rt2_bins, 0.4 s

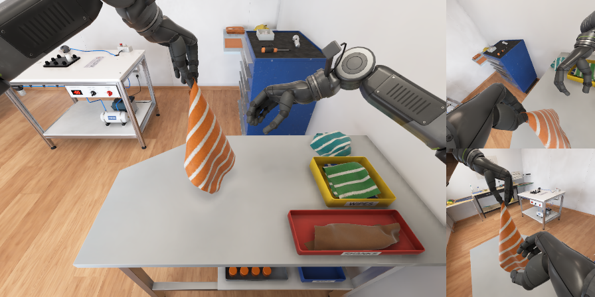R 502 -89 287, -44 54 -71, 77 64 0, 36, tips 15 21 124, 21 73 125, 4 73 125, -12 73 121, -27 75 109. L 558 73 376, -10 -19 -98, -89 45 0, 0, tips 15 -39 125, 17 -51 126, 5 -47 126, -13 -47 122, -27 -48 109. Base. Head 0 40. Camera 104 0 575, 73 0 -68, 0 -100 0

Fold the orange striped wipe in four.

0 125 116 115 146 144 108 158 128 128 128 128 128 128 128 128 128 128 128 128 128 128 128 124 129 129 174 105 123 253 128 128 128 128 128 128 128 128 128 128 128 128 128 128 128 128 128 128 128 128
